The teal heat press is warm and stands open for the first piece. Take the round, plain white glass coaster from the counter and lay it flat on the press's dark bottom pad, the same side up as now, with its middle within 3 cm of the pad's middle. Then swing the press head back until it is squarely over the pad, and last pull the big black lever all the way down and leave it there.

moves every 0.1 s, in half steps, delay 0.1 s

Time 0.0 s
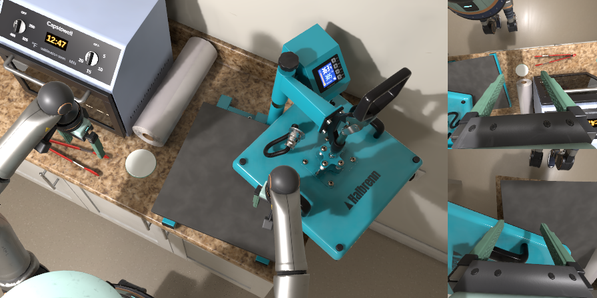C565 R538803342500600500411500545080e538759272 L422767371500600499410500544080e377740327

hold
R500496500 L500496500
R500486500e500486500 L500486500e500486500
R500470500e500470500 L500472500e497468499
R500458500e500458500 L500458500e500458500
R500450500e498456501 L500448500e507456500
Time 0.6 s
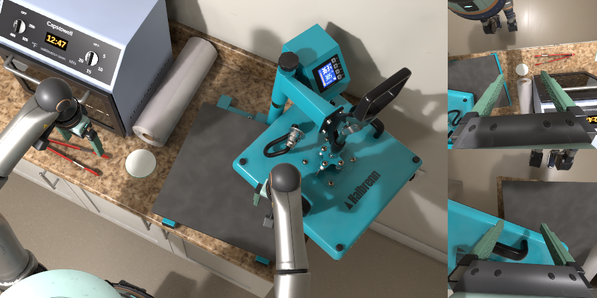C565 R538799342500600500411500545080e538755272 L422762371500600499410500544080e378737327

R500448500e497456502 L500448500e513454494
R500454500e498458501 L500454500e507456493
R500462500e500460500 L500462500e497460502
R500460500e500458500 L500460500e498460501
R500460500e500458500 L500458500e500458500
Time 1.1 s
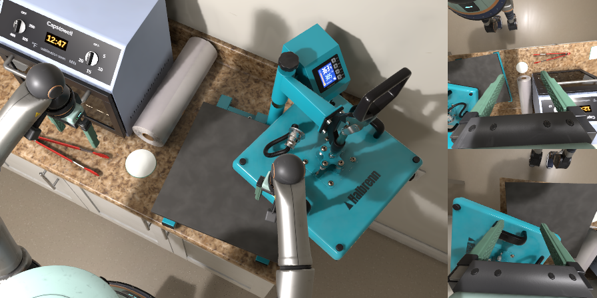C565 R538786342500600500411500545080e537744273 L422750371500600499410500544080e379726326

R500458500e500458500 L500456500e502458499
R500458500e500458500 L500458500e498458501
R500460500e502458499 L500462500e497460502
R500460500e502458499 L500462500e495460503
R500466500e503460498 L500466500e492462503
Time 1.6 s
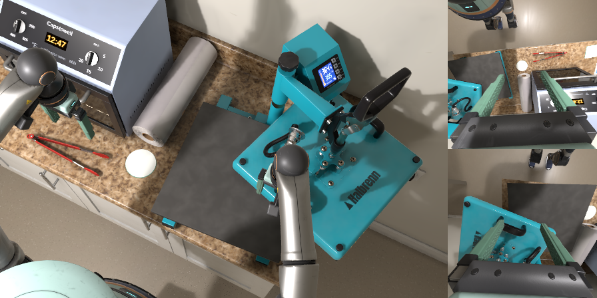C565 R538775342500600500411500545080e537732273 L422738371500600499410500544080e379714327

R500478500e503468498 L500476500e491468501
hold
hold
hold
hold
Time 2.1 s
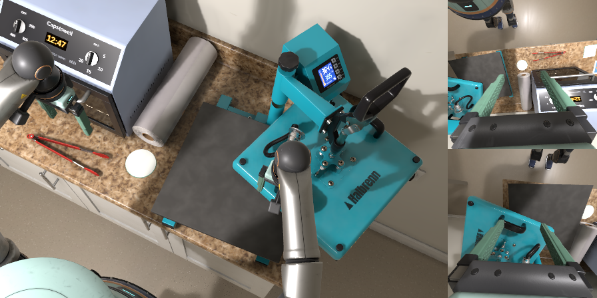C565 R539771342500600500411500545080e538726272 L422735371500600499410500544080e377708327

R506472498512508507475 L496540517500492488500e454518521
R514446496523516514500 L494582535499484477500e407542544
R517436496530518516500 L491598541499480469500e393562553
R517438496530518516500 L494598542499478469500e401576553
R520438494530520516500 L496598541499480469500e408590550
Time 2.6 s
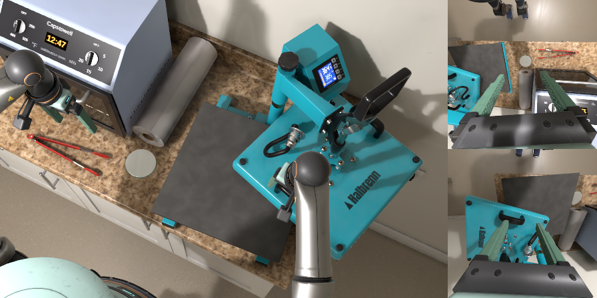C565 R541761341492598518417483553056e541725265 L421751377517599500407516533080e362716334

R521436496528520518500 L496596541499480469500e417600545
R518436495528518518500 L496594541499480469500e429604537
R518436495529518515500 L497598540499480469500e436604527
R521436496529518515500e520516468 L502596537500480471500e445592512
R522436497528518518500 L508596535500480471500e454578499
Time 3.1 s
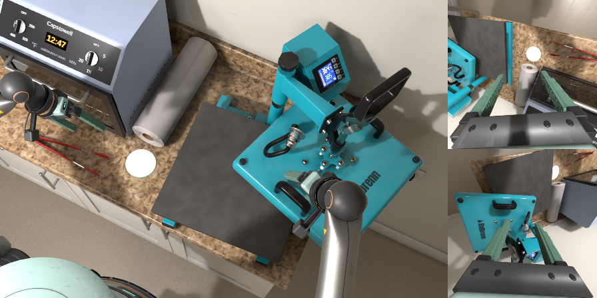C565 R547743340483587545432456558055e545727253 L421778388543590504411542515080e341742345

R526440500528520518500 L515598533499480472500
R523440502529518515500 L520598530499480472500
R525440505530518516500 L527600528499480469500
R528440506528518518500 L532596524500480471500
R532442508528520518500 L539598520500480471500e491544501
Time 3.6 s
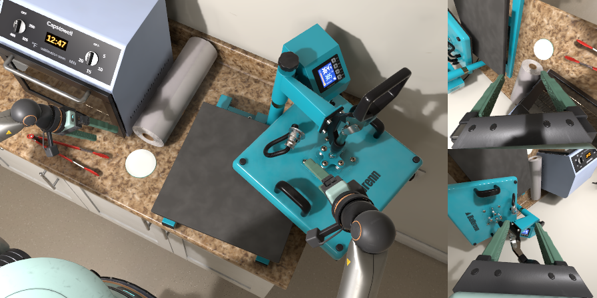C565 R553727340481569570450432553055e549730246 L427805396564575513424565499080e332761345

R530446514529520515500 L544592517500482471500e501536509
R533446517530518516500 L548594514500482471500e516526521
R535448520530518516500 L552592514500482474500e524526530
R540454524528520518500 L552592514500482474500e534536538
R536458527527518516500 L548586512500482474500e538540540
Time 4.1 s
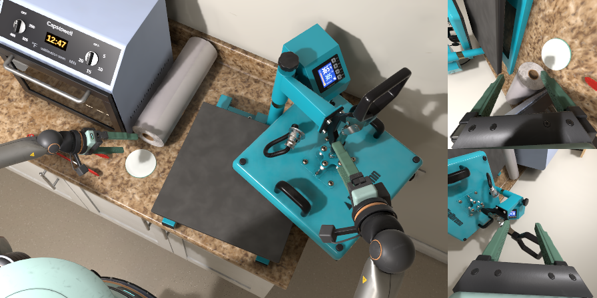C565 R562712344486545588471413539055e550733243 L439830400578558526444582486080e334770349

R524474518518510510500 L529556508501488483500e527528520
Le510510508
hold
R499500498 L501500502500500500500
L501502502
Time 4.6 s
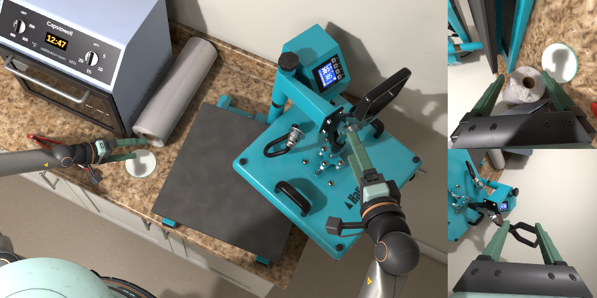C565 R567707347489534593478408531055e551734242 L444839401581549532454587482080e339775354

hold
R501496502501502502500 L504504499
R517482515512508507500 L517530501
R537468531522516512500 L530558502
R548464541527520516500 L523558502
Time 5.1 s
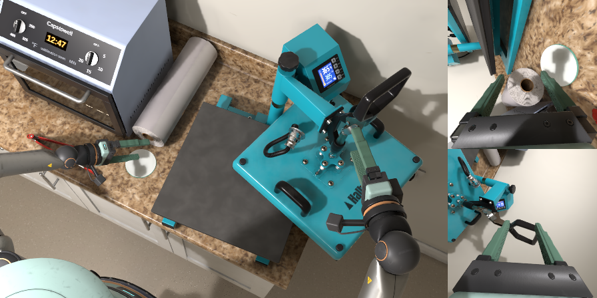C565 R568706348491531595481406529055e552734243 L445842401581549532454587482080e341777355

R545462540530518516500 L503538498
R543460537530518516500 L480520473
R542464532527518516500 L465512446
R527478523518512510500 L458512435
L458514432
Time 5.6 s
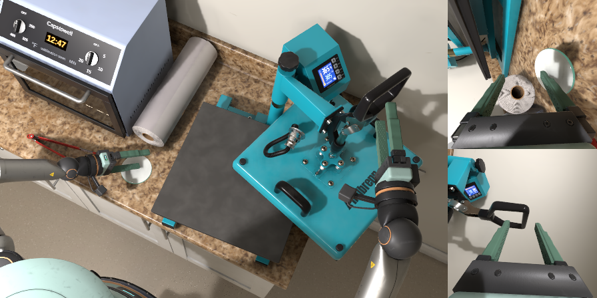C565 R581695359506504600500400504055e552736248 L444849395581548533455588483079e342779356

R500498500 L457514426497502502500e455502460
L457514426e450510452
L455514427e452508448
L457516430e456506447
L472514454
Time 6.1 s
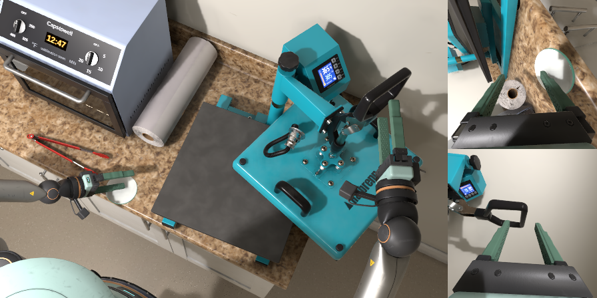C565 R581695359507502600500400502055e552736248 L433849378582548533455588484078e330778345

L488514477
hold
hold
L496514493
hold
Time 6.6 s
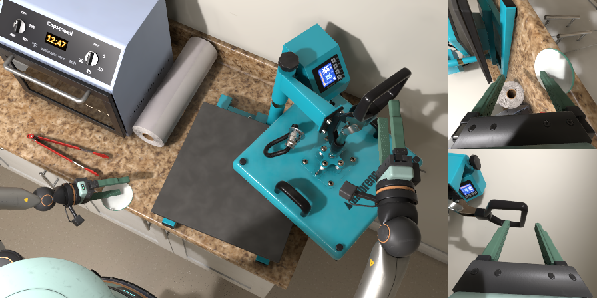C565 R582695359507502600500400502055e553736248 L431849374582548533455588484078e326778340

R498500504
hold
hold
hold
L498496497495502503460
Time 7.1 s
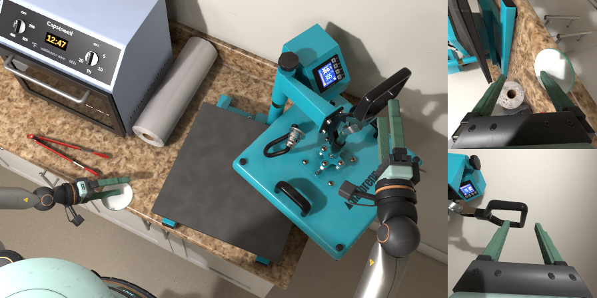C565 R581695360507502600500400502055e553736248 L431849374582548533455588484078e326778340

L498480497497500502460
L495476492506488494462
L487492480510476489500
L484498475512472485500
L481498474514470484500e501516497
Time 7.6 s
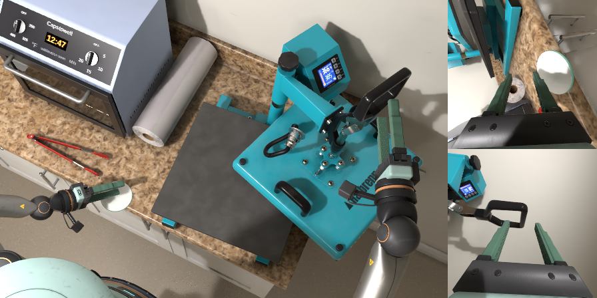C565 R581695360507502600500400502055e552736248 L429846371579543543461590481040e324778337

L483496473514470484500e507526507
Re496494498 L483498473511472483500e516530518
L483498473512472482500e524540525
L480498473514470484500e528552525
L477498472514470484500e532562520
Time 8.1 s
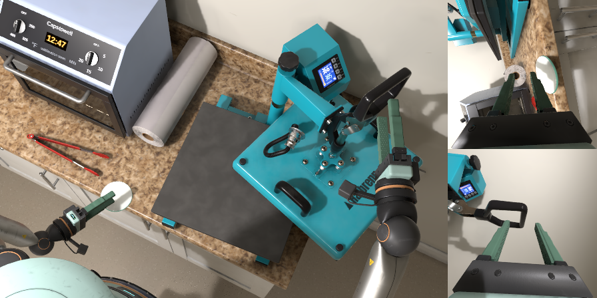C565 R581695360507502600500400502055e552735248 L424846364569526568479596484034e327785340

L478502474514470484500e535572513
L480522477514474484500e544580512
L482544480515480483500
L489564486517490486500e545580492
L495574492517496489500e536572482
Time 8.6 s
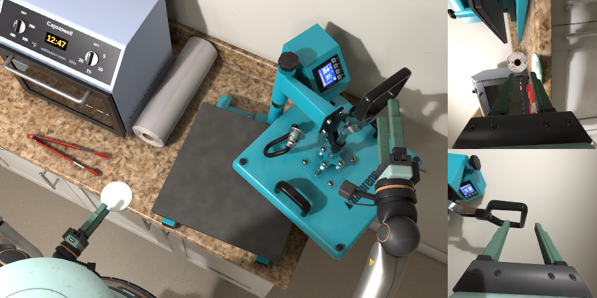C565 R581695360507502600500400502055e552735248 L418850358555509583495600492034e338805344

L502550511
L513518527
L516500535
L516500532
L509500521500500500500
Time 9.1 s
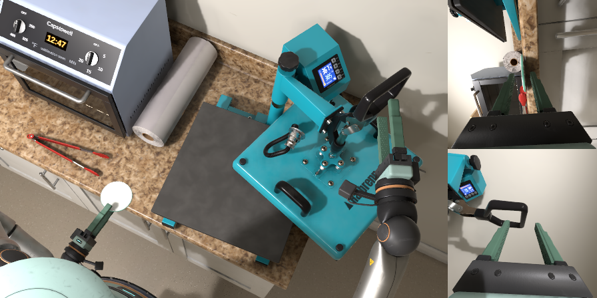C565 R581695360507502600500400502055e552735248 L420860363554500584500600500034e344814342

hold
hold
hold
L500500500500500500466
hold
hold
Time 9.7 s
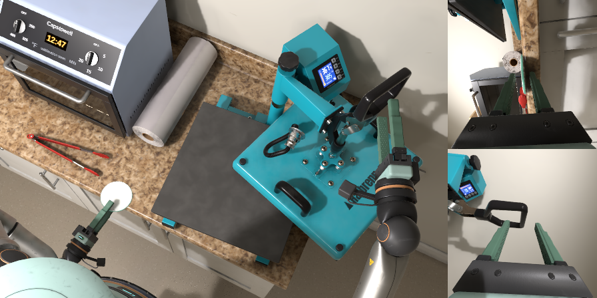C565 R581695360507502600500400502055e552735248 L421860364554500584500600500026e344813343

hold
hold
hold
hold
hold
L500486500
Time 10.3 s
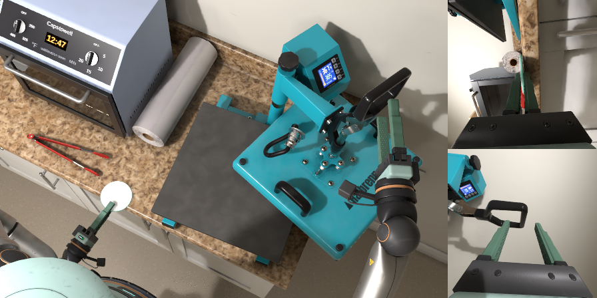C565 R581695360507502600500400502055e552735248 L421860364554500584500600500005e344813343

L497466499500502500500
L498440504500512500500
L499416517501524502500
L501400531503534501500
L500398533502538499500
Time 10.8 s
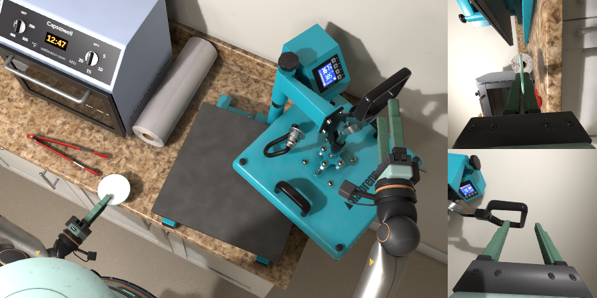C565 R581695360507502600500400502055e552735248 L421846367563501577499600500005e336802343

L507408529500538500500
L516422525500536500500
L527436523501538502500
L536454519501538502500
L544470517500536500500
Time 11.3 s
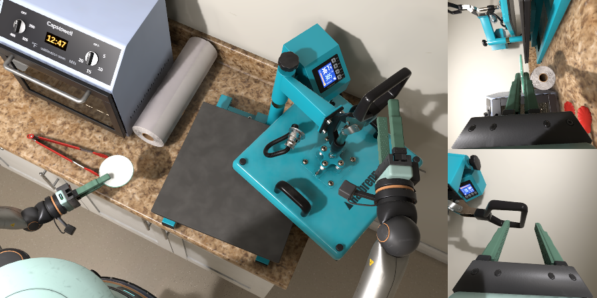C565 R581695360507502600500400502055e552735248 L426824374587500550500600500005e321779332

L553482511500536500500
L559492507500536500500
L565500505498538501500
L567504504498538501500
L566502502500538500500e557510566
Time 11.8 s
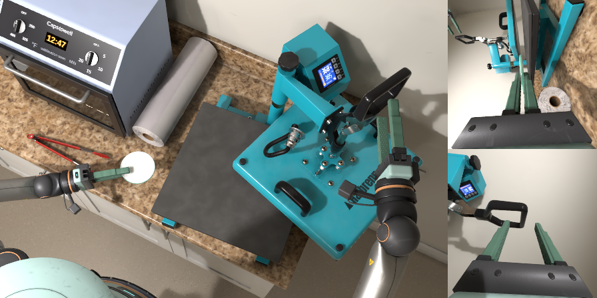C565 R581695360507502600500400502055e552735248 L442821376599500516500600500005e326782340

L568502501500538500500
L566504502500538500500
L567504500497538499500
L564504499498536501500e591492560
L549502499500528500500e580490546
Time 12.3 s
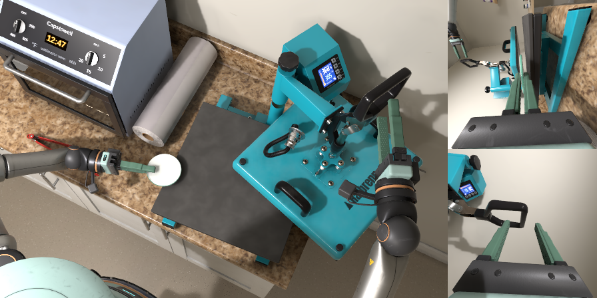C565 R581695360507502600500400502055e552735248 L459822376598500480500600500005e345784357

L526498500
L504500499500502500500
R497498499
hold
hold
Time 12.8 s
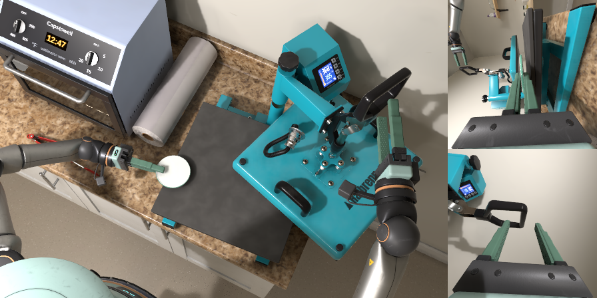C565 R581695360507502600500400502055e552735248 L464823376596500471500600500005e356783363

L502512496
L502522492
R500500500 L503524493
L501520497500500500521
hold
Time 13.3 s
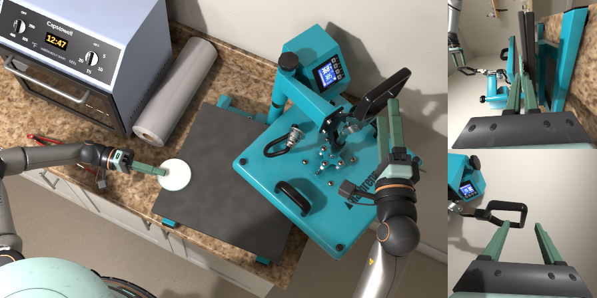C565 R581695360507502600500400502055e552735248 L464827375596500471500600500005e357785363

L499506498
hold
L497500502500500500536
L470498510
L447494518501496504500
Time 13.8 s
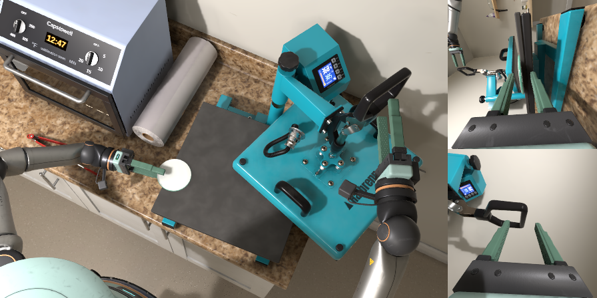C565 R581695360507502600500400502055e552735248 L463828375596500471500600500040e357785363

L460478512502486513500
L488460500504478521500
L503452493506474524500
L503456493505474523500
L499472496502482513500
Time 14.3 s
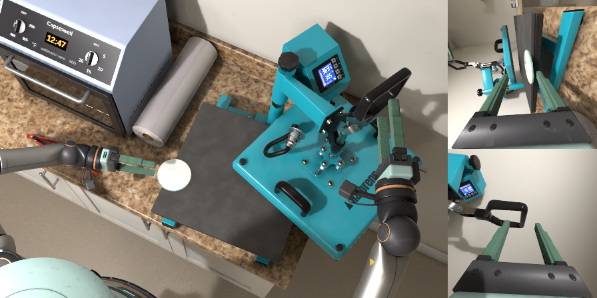C565 R581695360507502600500400502055e552735248 L457819376598516487484599502062e344776357

L499490498501494504500
hold
L501500502
hold
hold
L519500497499498503500
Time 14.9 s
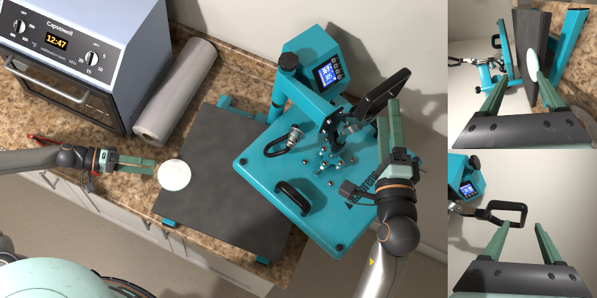C565 R581695360507502600500400502055e552735248 L457817376598521492480598502062e340773355

L542498494500496507500e530484521
L558498493e543482529
L566498495501500504500e552488533
L572500496e557498532
L574498497501502502500e564504532
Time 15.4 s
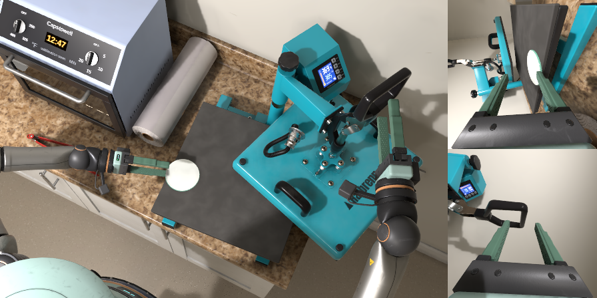C565 R581695360507502600500400502055e552735248 L468817375597525494475597502062e349771360

L573500495
L575498494500502500500
L571502495498502501500
L572498496500502500500
L571498495500502500500
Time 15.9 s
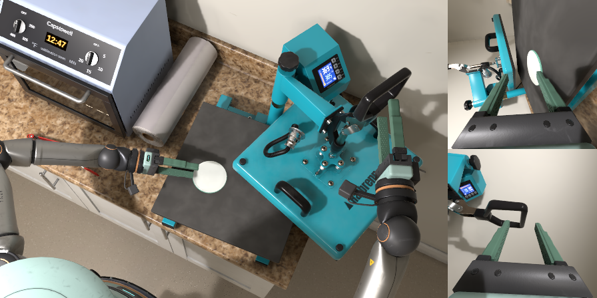C565 R581695360507502600500400502055e552735247 L488817373596526491474597502062e366772368

R501500504 L565500494500502500500
R501496528 L565500494
R504494554500502500500 L553498497500502500500
R503496567 L498488504
R504500562 L437476510
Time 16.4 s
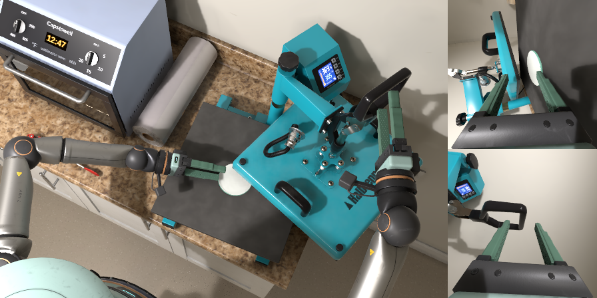C565 R582694364507502600500400502055e551733254 L505817372596526490474596503062e383773370

R501498557e473500572 L403476513
R502498551500500500460e467502574 L402484514
R503502534500500500460 L404492517
R503500512501500502460 L402496518
R502498499503502501460 L401498517
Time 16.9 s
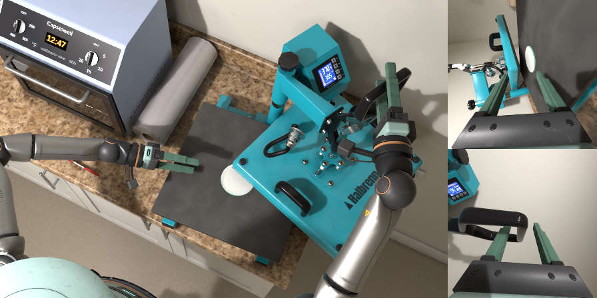C565 R583694380508503600500400503044e544733271 L484812376596526490474597503062e364766366

R501498497500502500465 L400500519e435472466
L402502521
L409502518501500502500
L443502511
L481502503
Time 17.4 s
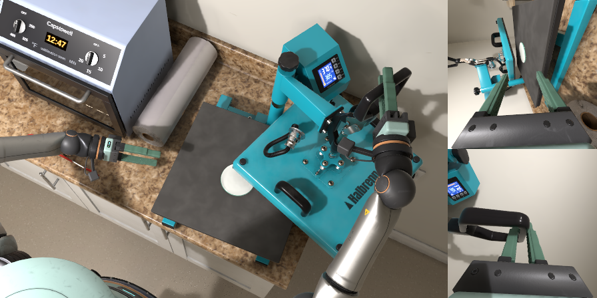C565 R583695380508503600500400503016e544733271 L458812381596526490474597503062e347760357

hold
hold
R479494485498506501500
R454496470496510501500
R426498455491512501500
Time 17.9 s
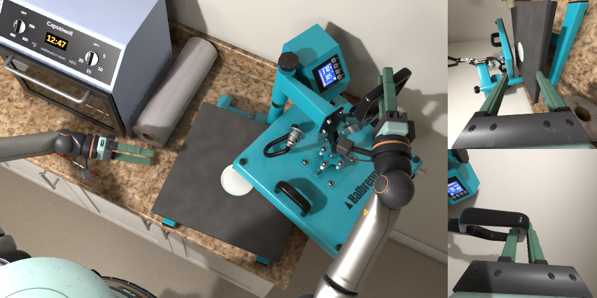C565 R583695379511503599500400503016e545732268 L456812382596526490474596503062e345760356

R405500449487514502500
R395502456486516504500e471454433
R399502465485516507500e472464456
R402502478488516508500e471470481
R404502484488518508500e471476500
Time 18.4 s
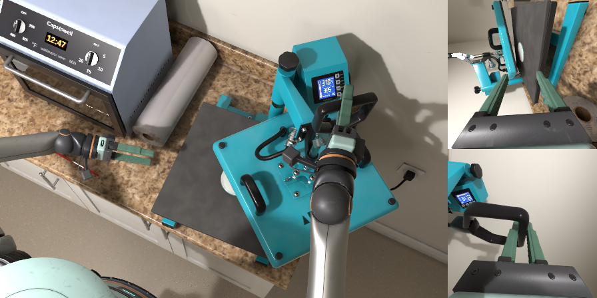C565 R561695369526511596501401511016e541721249 L456812381596526490474596503062e345760356

R399502492488518508500e470478520
R395504499488518508500e467478538
R391504509488516508500e459476555
R392504518487516509500e441470560
R396504527488516510500
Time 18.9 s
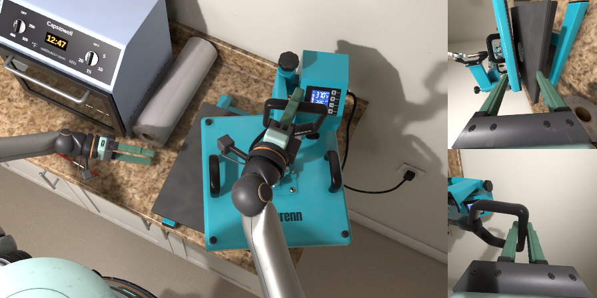C565 R540696368541519589507402518017e532715255 L456812381596526490474596503062e345760356

R400504534489516509500
R416504533491514508500
R435504528494510509500
R464502514496504505500
R485502503
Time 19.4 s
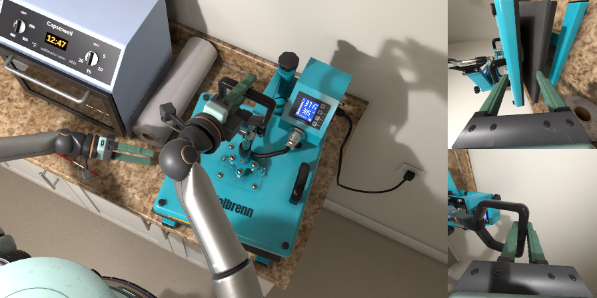C565 R518696375553529580516404524017e513709270 L456812381596526490474596503062e345760356

hold
hold
hold
hold
hold
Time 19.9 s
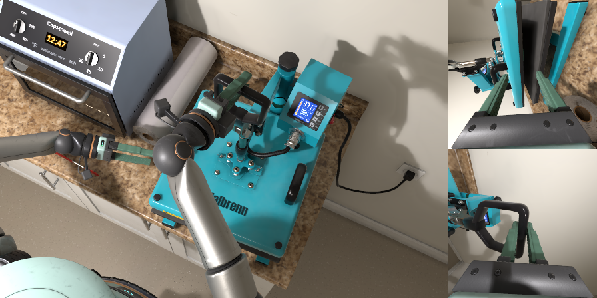C565 R516696377553530579517405525017e511709271 L456812381596526490474596503062e345760356

hold
hold
hold
hold
hold
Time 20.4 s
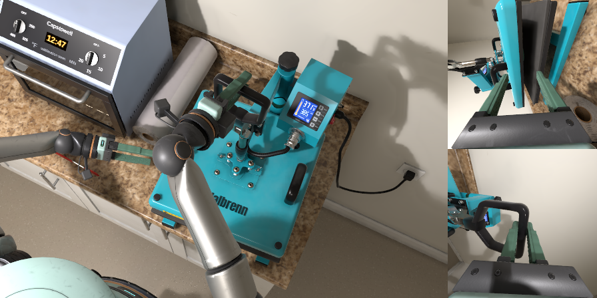C565 R516696377553530579517405525017e511709271 L456812381596526490474596503062e345760356

hold
R480508473497504499500
R465516446497508499500
R451530425498512501500e509494473
R445542419497514502500e521504489
